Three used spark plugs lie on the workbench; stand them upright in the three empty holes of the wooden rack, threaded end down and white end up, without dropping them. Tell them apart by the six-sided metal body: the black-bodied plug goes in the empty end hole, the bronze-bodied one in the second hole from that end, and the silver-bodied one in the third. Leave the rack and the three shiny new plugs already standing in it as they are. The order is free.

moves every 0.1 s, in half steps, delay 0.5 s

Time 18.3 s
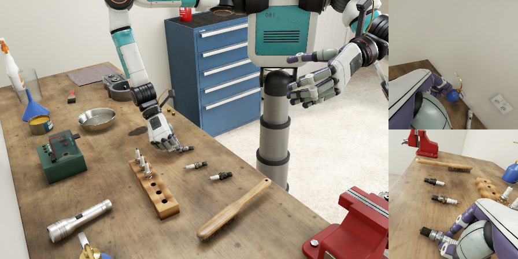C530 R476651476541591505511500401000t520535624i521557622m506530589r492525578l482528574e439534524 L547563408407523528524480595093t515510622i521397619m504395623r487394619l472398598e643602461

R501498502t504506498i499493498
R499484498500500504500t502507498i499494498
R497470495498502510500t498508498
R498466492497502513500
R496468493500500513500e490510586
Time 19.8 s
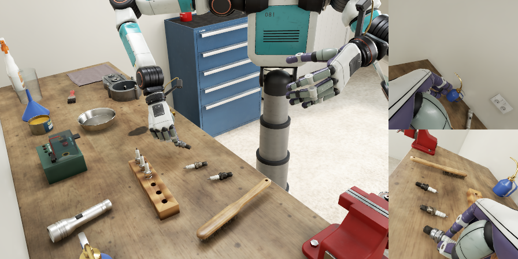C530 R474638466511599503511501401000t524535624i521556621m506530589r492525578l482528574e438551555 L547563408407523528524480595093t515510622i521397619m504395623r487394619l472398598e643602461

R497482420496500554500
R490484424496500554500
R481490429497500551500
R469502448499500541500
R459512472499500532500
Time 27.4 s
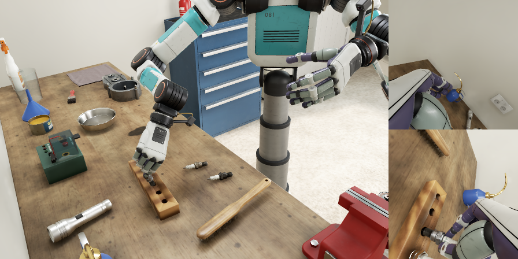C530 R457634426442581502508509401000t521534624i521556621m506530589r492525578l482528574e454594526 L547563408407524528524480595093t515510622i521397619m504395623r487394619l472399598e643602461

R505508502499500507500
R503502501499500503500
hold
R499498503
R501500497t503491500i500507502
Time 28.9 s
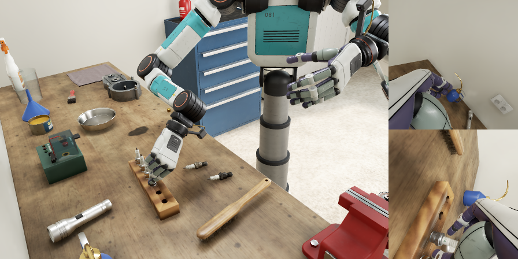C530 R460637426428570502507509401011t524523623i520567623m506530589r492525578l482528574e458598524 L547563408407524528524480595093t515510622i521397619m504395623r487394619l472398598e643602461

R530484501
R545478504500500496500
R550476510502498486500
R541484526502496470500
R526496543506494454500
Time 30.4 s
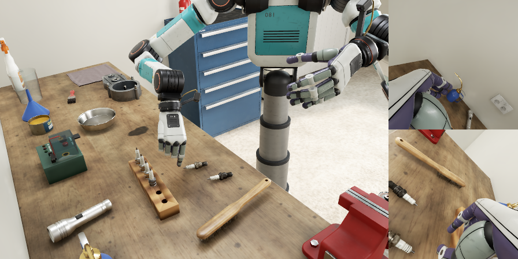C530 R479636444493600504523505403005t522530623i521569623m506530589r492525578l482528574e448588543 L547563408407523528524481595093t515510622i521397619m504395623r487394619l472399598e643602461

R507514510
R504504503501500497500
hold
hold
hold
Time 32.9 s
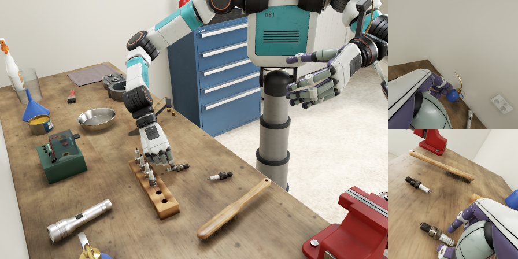C530 R471649451519598506530500405004t522530623i521569623m506530589r492525578l482528574e448585550 L546563408407524528524480595093t515510622i521397619m504395623r487394619l472399598e643602461

Rt499501499
Rt498501499
hold
R499500503t500504500i500494500
Rt504500501i501494500
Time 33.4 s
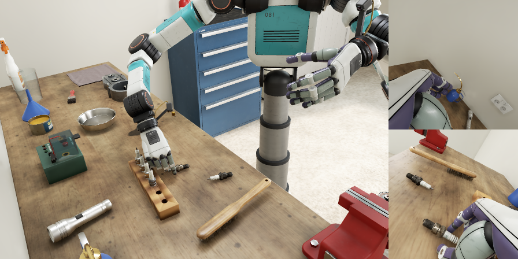C530 R471651451519598506530500405004t522530623i521569623m506530589r492525578l482528574e448587550 L547563408407523528524481595093t515510622i521397619m504395623r487394619l472399598e643602461

Rt505512500i500492499
Rt503514500i499487497
Rt499515499i499487497
Rt496517496i499488497
Rt495516494i499487496
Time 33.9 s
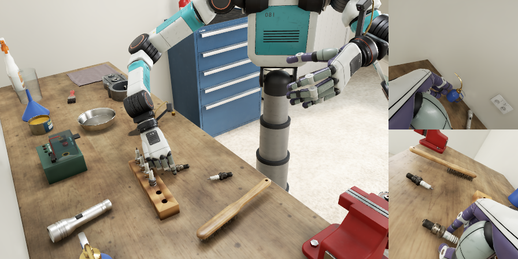C530 R471651451519598506530500405000t522533622i522565623m506530589r492525578l482528574e448587550 L547563408407524528524481595093t515510622i521397619m504395623r487394619l472399598e643602461

Rt494509496
Rt495502497
Rt496496498i500487496
Rt498495498
Rt501499498
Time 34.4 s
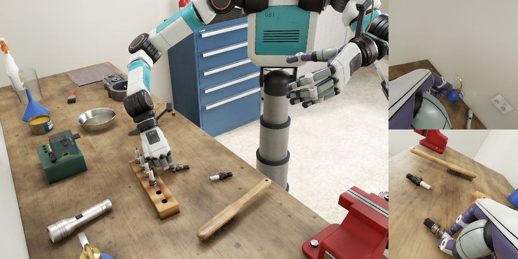C530 R471651451519598506530500405000t524539624i521560622m506530589r492525578l482528574e448587550 L547563408407523528524481595093t515510622i521397619m504395623r487394619l472399598e643602461

Rt503506497
R500498504t504514496
R502484499498500505500t503515496
R501466493497502511500
R501446484495504521500t501511497i499492497
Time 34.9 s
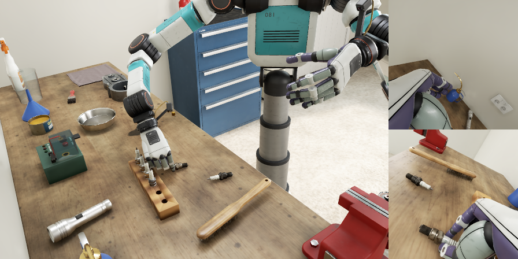C530 R471651451519598506530500405000t521532622i521553620m506530589r492525578l482528574e448587550 L547563408407524528524480595093t515510622i521397619m504395623r487394619l472399598e643602461

R502434474494504532500t500510497
R509442460492506542500
R511458447489508548500
R512468440488508551500
R511472438489506553500
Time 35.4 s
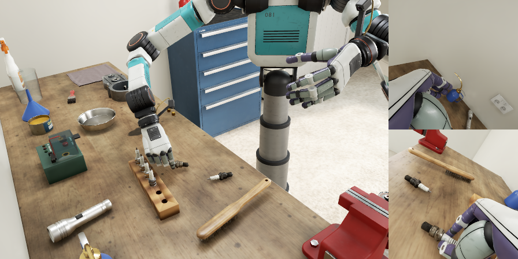C530 R471645449510599504529501404000t524535622i521555621m506530589r492525578l482528574e447583550 L547563408407524528524480595093t515510622i521397619m504395623r487394619l472399598e643602461

R511474438488506556500
R511478438488508556500
R507480440487508554500
R500484444489508553500
R480496456490506546500
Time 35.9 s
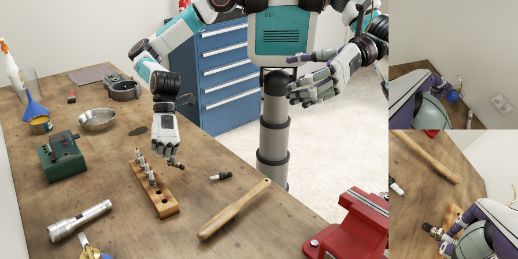C530 R472633435466594496522503402000t524535622i521555621m506530589r492525578l482528574e451592536 L547563408407524528524481595093t515510622i521397619m504395623r487394619l472399598e643602461

R462508470493504535500
R459514485496502522500
R469510496497500511500
R485506501497500504500
R497502499
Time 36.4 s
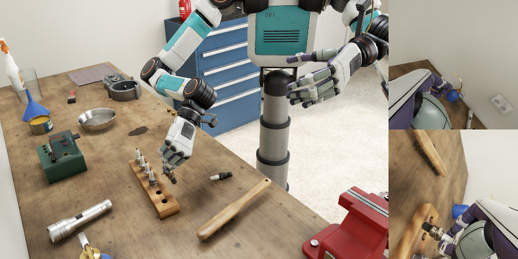C530 R470628419426567491513501401000t524536622i521555621m506530589r492525578l482528574e463602519 L547563408407523528524480595093t515510622i521397619m504395623r487394619l472398598e643602461

R502500499
hold
hold
R497500499509498495500
R495502498519496488500
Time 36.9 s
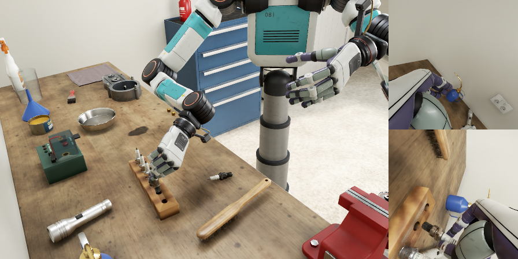C530 R463630417419558491512500401000t524536622i521555621m506530589r492525578l482528574e463602520 L547563408407524528524480595093t515510622i521397619m504395623r487394619l472399598e643602461

R490502498521496485500
R490504498521498485500
R493506499513498491500
R495508498
R496508500
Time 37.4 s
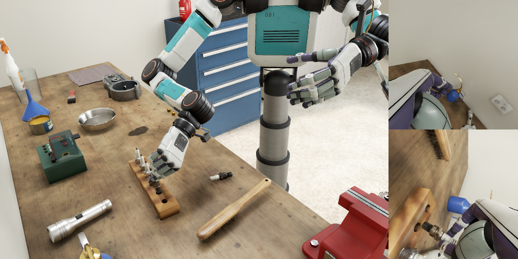C530 R463631417422562493513506401000t524536622i521555621m506530589r492525578l482528574e462600518 L547563408407524528524480595093t515510622i521397619m504395623r487394619l472399598e643602461

R496508500
R504506503499500507500
R511506503498500514500
R513510503498500519500
R512514501497500520500
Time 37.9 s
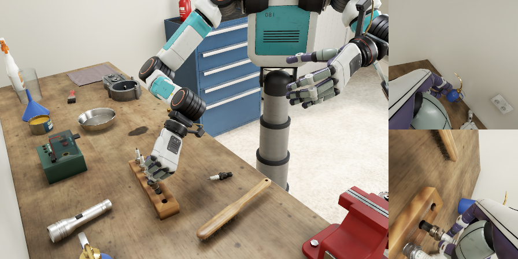C530 R461633416426568499515515402000t524536622i521555621m506530589r492525578l482528574e461599516 L547563408407524528524480595093t515510622i521397619m504395623r487394619l472399598e643602461

R513514503498500519500
R513512503499500516500
R507508501498500510500
R503504501
R501500502
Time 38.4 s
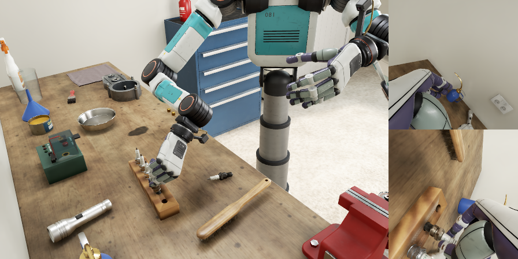C530 R463635417418558498514515402000t524536622i521555621m506530589r492525578l482528574e464601516 L547563408407524528524480595093t515510622i521397619m504395623r487394619l472398598e643602461

hold
Rt501494500i500507502
Rt502487499i499506501
Rt502485499
Rt500491500i499506501
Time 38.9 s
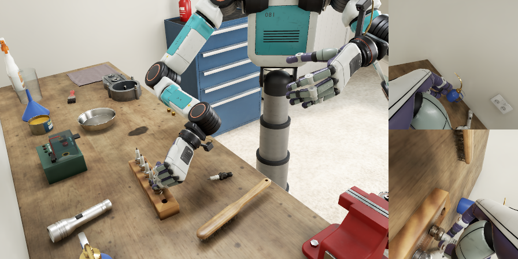C530 R464637417414551497512516402000t523538622i521552620m506530588r492525578l482528574e466603515 L547563408407524528524481595093t515510622i521397619m504395623r487394619l472398598e643602461

Rt498500501i501508501
Rt497505501i501510501
Ri501507501
hold
hold
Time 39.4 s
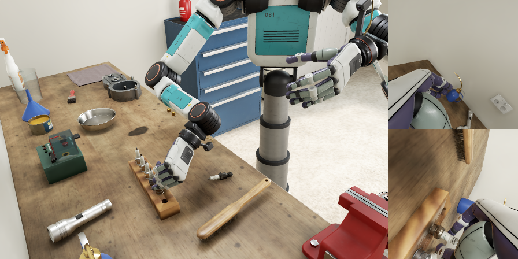C530 R464637417414551497512516402004t525525621i520558621m506530589r492525578l482528574e466603515 L547563408407524528524481595093t515510622i521397619m504395623r487394619l472399598e643602461

hold
hold
R501498502
R502500499
hold
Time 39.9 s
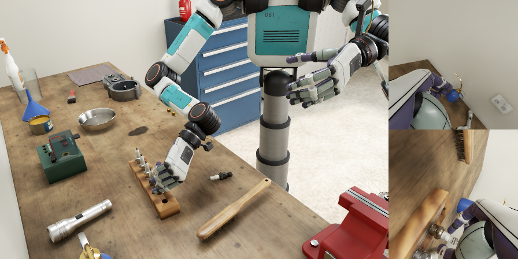C530 R464637417414551497512516402004t522530622i521568623m506530589r492525578l482528574e466603515 L547563408407524528524480595093t515510622i521397619m504395623r487394619l472398598e643602461

R502498499
R507496501
R519490502
R534482505501500497500e505500488
R549476508501500493500
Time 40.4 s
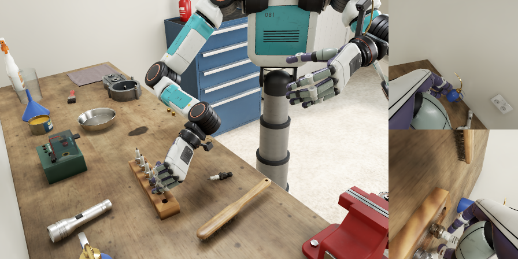C530 R464637417414551497512516402004t522530622i521568623m506530589r492525578l482528574e466603515 L547563408407524528524480595093t515510622i521397619m504395623r487394619l472398598e643602461

R552478514502500481500
R548486523503500462500
R538494530506500450500
R532500531506500445500
R531502529505500444500
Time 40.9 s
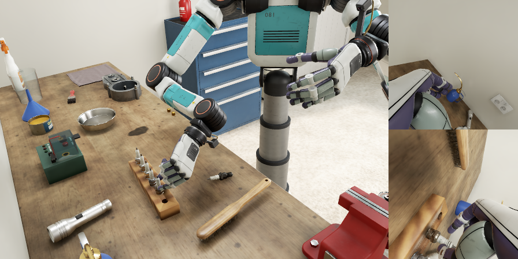C530 R471634418415553497513516402004t522530622i521568623m506530589r492525578l482528574e467604513 L547563408407524528524480595093t515510622i521397619m504395623r487394619l472398598e643602461

R532502531505500444500
R530502532506500445500
R530504532508500444500
R530506532507500443500
R532510531505500444500
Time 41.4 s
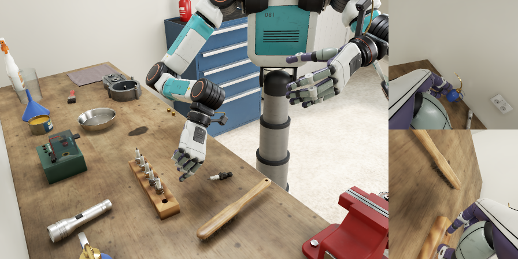C530 R483634425447585500520512403004t522530622i521568623m506530589r492525578l482528574e465604519 L547563408407523528524481595093t515510622i521397619m504395623r487394619l472398598e643602461

R533518530504500446500 L499500498
R533530530504500451500 L499500498
R532534527505500461500
R525530519504500473500
R514522511502498486500
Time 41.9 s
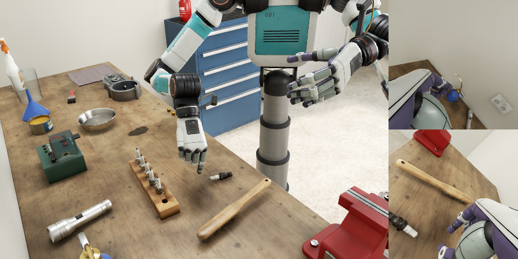C530 R494636434497600505525505403004t522530622i521568623m506530589r492525578l482528574e463605530 L547563408407523528524481595093t515510622i521397619m504395623r487394619l472399598e643602461

R507510505
R503500501499500498500
hold
hold
R505508493500498500500
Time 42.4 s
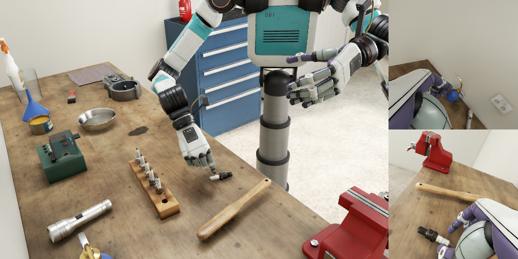C530 R502643439527596508526501404004t522530622i521568623m506530589r492525578l482528574e465607537 L547563408407523528524481595093t515510622i521397619m504395623r487394619l472398598e643602461

R510518488
R510526488500498500500
R507528492
R503524496
R500518500
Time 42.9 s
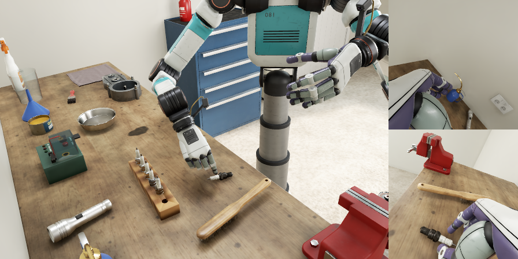C530 R503644439529595508527500404004t522530622i521568623m506530589r492525578l482528574e466608538 L547563408407524528524481595093t515510622i521397619m504395623r487394619l472398598e643602461

hold
R501502502 L499498503
Rt499500501
R502500499
L502500499
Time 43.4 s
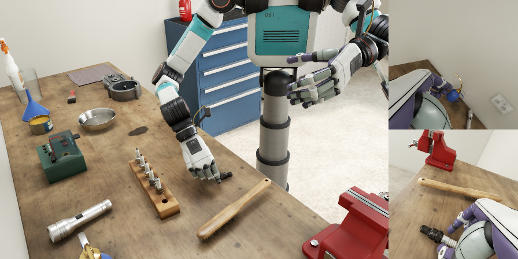C530 R504651436529595508528500404004t522530622i521568623m506530589r492525578l482528574e468610536 L547563408407524528524480595093t515510622i521397619m504395623r487394619l472398598e643602461

Rt499502500
Rt501500500i501494500
Rt502511500i501493500
R500500500t502514499i501491499
R498500501t501513499i499487497
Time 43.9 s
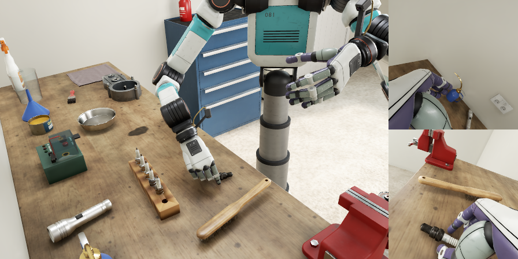C530 R504651437529595508528500404005t522529623i521568623m506530589r492525578l482528574e469610536 L547563408407524528524481595093t515510622i521397619m504395623r487394619l472398598e643602461

Rt500508499
Ri499487496
Rt499507498i499487496
R501502502t499508498 L500498500
Rt498509497i499489496
